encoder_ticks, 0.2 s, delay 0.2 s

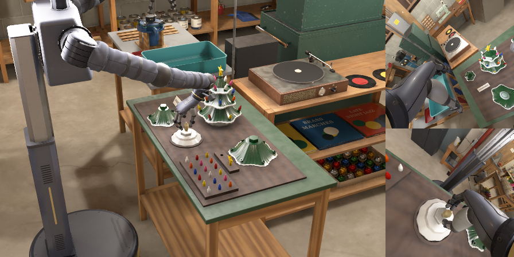R joints 63 1 -90 30 95 -98 -152, 509 -96 879, 0 1 -100, -100 0 0, 30, tips 15 24 124, 24 69 126, 7 70 125, -10 40 66, -22 40 59. L joints 83 54 -52 115 68 -100 51, 521 242 1308, 0 0 -100, -100 0 0, 96, tips 15 12 123, 21 -106 124, 4 -106 125, -13 -107 122, -28 -104 102. Torso joints 854. Base. Camera -143 -1928 2037, 30 80 -52, 94 -35 -1
2761,2065,1023,2388,3133,928,323,30,15,24,124,24,69,126,7,70,125,-10,40,66,-22,40,59,2989,2659,1459,3357,2818,908,2626,96,15,12,123,21,-106,124,4,-106,125,-13,-107,122,-28,-104,102,854,0,0,2048

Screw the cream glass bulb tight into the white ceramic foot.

2767,2031,994,2361,3089,903,227,30,15,25,124,23,70,126,7,70,125,-10,40,66,-22,40,59,2988,2661,1459,3357,2819,910,2625,96,15,12,123,21,-106,124,4,-106,125,-13,-107,122,-28,-104,102,854,0,0,2048
